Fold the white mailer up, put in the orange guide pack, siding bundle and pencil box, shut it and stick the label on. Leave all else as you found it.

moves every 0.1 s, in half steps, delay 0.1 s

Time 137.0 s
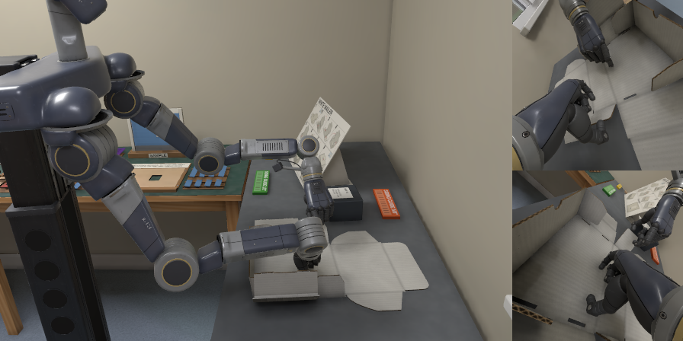C524 R521682494502600503501497600039t517511615i515587618m506543574r490540566l479539560e452635447 L535669538500600503482497598028t516482606i516422608m506457574r490460566l478461560e459621566

L500492453487500500500t500499499
Ri502491501 L502498453486500498500i500503500
R490544494497496504500 L507504455488500499500t500501501i501504500
L508516456i501505500
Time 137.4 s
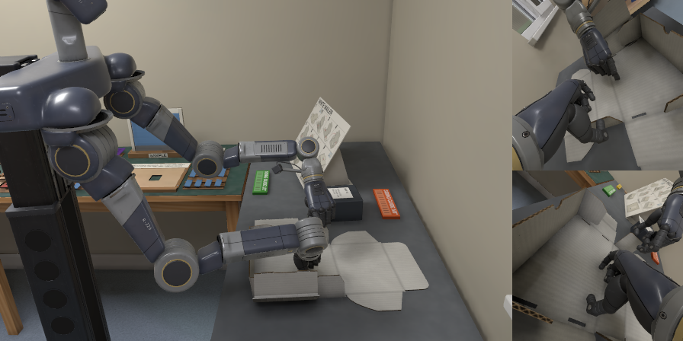C524 R521682494502600503501497600039t516511614i515587618m506543574r490540566l479539560e451635447 L535668528501600494482506598026t516481606i516424608m506457574r490460566l478461560e459622562

Ri503490501 L509526458497500499500t500501501i501505500
L511532464t500496499i500504498m500500499l500500499
L512538470t501491498i501506497m500500497r500499498l501500498
Ri503489501 L511540472t500495499i500501499r500500497l501500497
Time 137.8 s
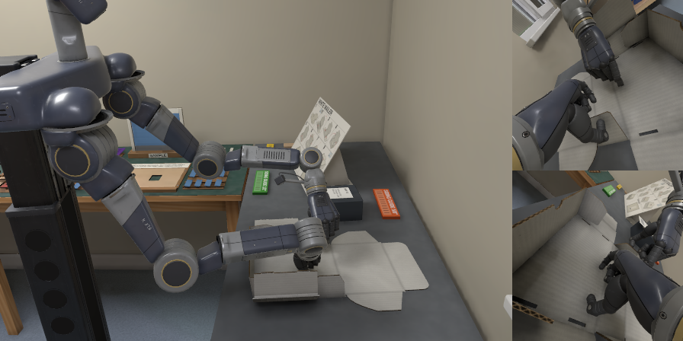C524 R521682494502600503501497600039t516511614i515587618m506543574r490540566l479539560e451635447 L537674520502600493482507598020t516478606i517431606m506456573r490460565l479461559e460621558

L511540477t500497500i500501501m500500498r500499498
L510536484t500498500i500501501m500500499
L507524492t500497500i500503500m500500499r500499499
Ri503488501 Lt500501501i499498501m500500503r500500502l500500502
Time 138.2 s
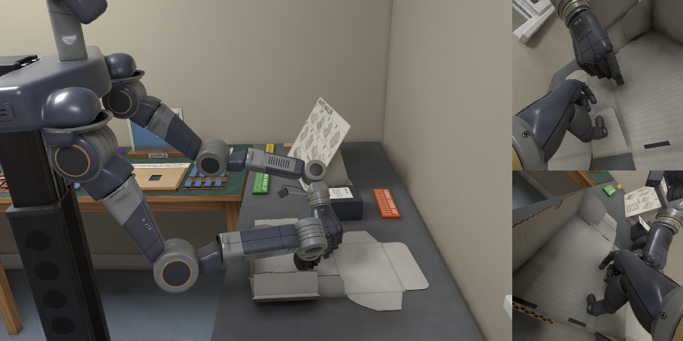C524 R521682494502600503501497600039t516511614i515587618m506543574r490540566l479539560e451635447 L538681516502600493482507598014t517474605i517433607m506456571r490459563l479461557e463618555

Lt500503501
Li500497501m500500503
Rt495500502 Lt501502501r500500502l500500501
Ri502488501 Lt501502501l500500501
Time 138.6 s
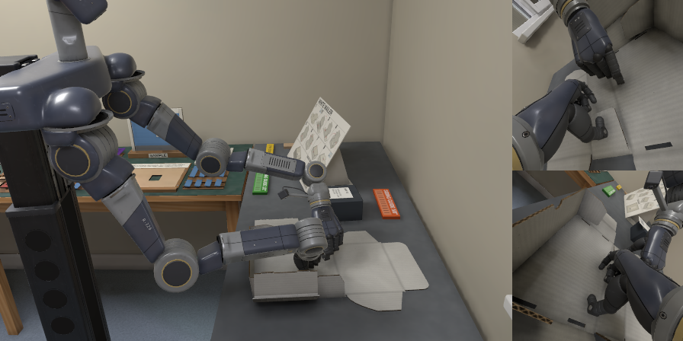C524 R522682495502600504501496600038t514512614i515586618m506543574r490540566l479539560e451635447 L539681516502600493482508598018t517476606i517430608m506457574r490459565l479461559e463618555

L500502500
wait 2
Rt497500502
Lt500499500
hold
R492536493t498498505i502492506 L503496501
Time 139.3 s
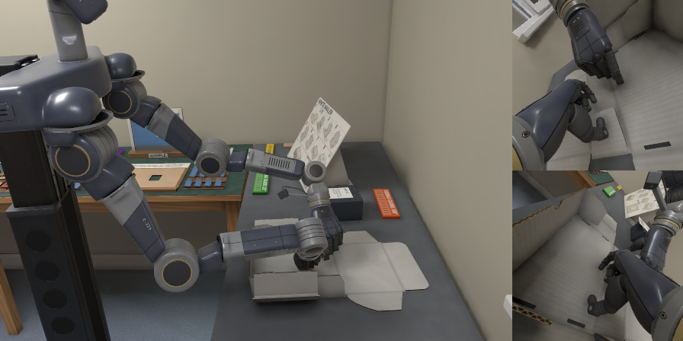C524 R522682495502600504501496600038t514511614i515585618m506543574r490540566l479539560e451635447 L538681516502600493482508598019t517477607i517430608m506457574r490459566l479461559e463618556

R493516494t498499506i502492507 L506486504
R494498496t498500505i502494506 L509478509t499499500
R492482502t498499502i502496503 L510470515
R486474504t501494504i502503504 L504466522
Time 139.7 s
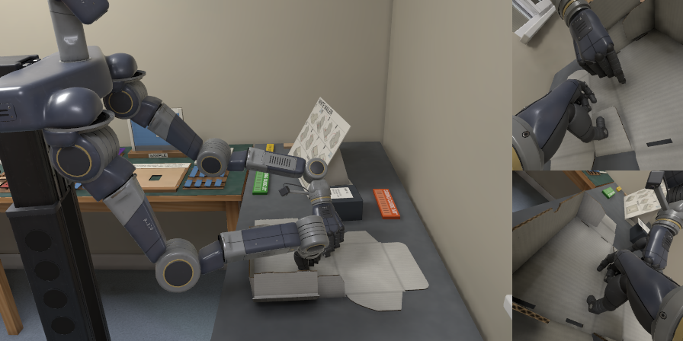C524 R522681495500600503500497600037t513510620i516582625m506543574r490540566l479539560e452635447 L540678518502600493482507598018t517476607i517430608m506457574r490459566l479461559e463618557

R478478506t502482504i500516501 L498470528
R473490504t503484503i498518498 L496480529502504495500
R475496503t501490500i498512497 L497488526505506491500
R477498502 L499496521505508487500
